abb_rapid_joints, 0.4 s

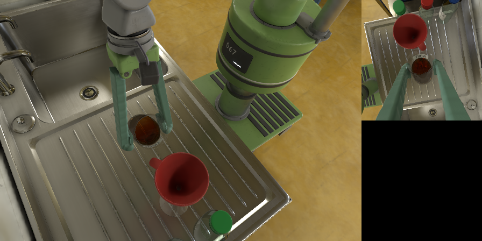R joints -12 35 87 13 56 -82, 683 186 1121, 2 19 -98, 100 -6 1, 71. Torso joints 99. Camera 806 417 1602, -37 -38 -85, -82 56 11
MoveAbsJ [-11.5,35.0,86.6,13.0,55.8,-82.2], vmax, fine, tool0;
g_MoveTo 70.5;
Set_torso [98.6];

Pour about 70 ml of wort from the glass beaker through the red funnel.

MoveAbsJ [-15.9,34.7,85.4,9.4,58.2,-79.0], vmax, fine, tool0;
g_MoveTo 58.5;
